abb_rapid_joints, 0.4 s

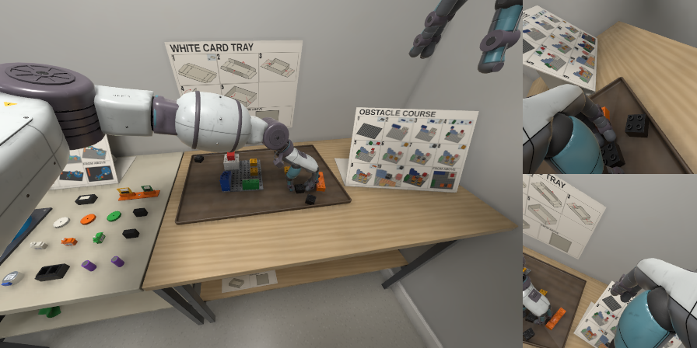R joints 134 63 -55 119 -94 106 -129, 601 -296 467, 0 0 -100, 100 0 0, 119, tips 21 -14 152, 30 130 154, 6 130 155. L joints 130 23 -111 95 105 -35 -16, 716 -131 32, 0 0 -100, -18 98 0, 41, tips 22 -27 153, 29 -87 155, 6 -89 154. Torso joints 347. Base. Head 2 41. Camera 246 3 505, 75 2 -66, 3 -100 0
T_ROB_R: MoveAbsJ [134.5,63.4,-55.0,118.5,-94.3,105.6,-128.9], vmax, fine, tool0;
T_ROB_R: g_MoveTo 119.0;
T_ROB_R: Set_thumb [21.3,-13.6,151.9];
T_ROB_R: Set_index [30.0,129.6,153.6];
T_ROB_R: Set_middle [5.7,130.3,154.5];
T_ROB_L: MoveAbsJ [129.6,23.2,-110.7,95.1,105.0,-35.3,-15.9], vmax, fine, tool0;
T_ROB_L: g_MoveTo 40.5;
T_ROB_L: Set_thumb [21.9,-26.9,153.3];
T_ROB_L: Set_index [29.4,-86.8,154.9];
T_ROB_L: Set_middle [5.9,-88.9,154.2];
Set_torso [347.3];
Set_base [0.0,0.0,0.0];
Set_head [1.8,41.3];

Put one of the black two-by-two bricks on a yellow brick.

T_ROB_R: MoveAbsJ [134.4,63.5,-55.0,118.6,-94.3,105.6,-128.9], vmax, fine, tool0;
T_ROB_R: Set_thumb [21.2,-13.5,151.9];
T_ROB_L: MoveAbsJ [129.2,23.3,-110.4,95.0,104.5,-35.4,-15.8], vmax, fine, tool0;
T_ROB_L: g_MoveTo 26.8;
T_ROB_L: Set_thumb [21.4,-33.1,153.3];
T_ROB_L: Set_index [29.4,-76.8,154.9];
T_ROB_L: Set_middle [6.0,-82.0,154.2];
Set_base [-0.1,0.1,0.0];
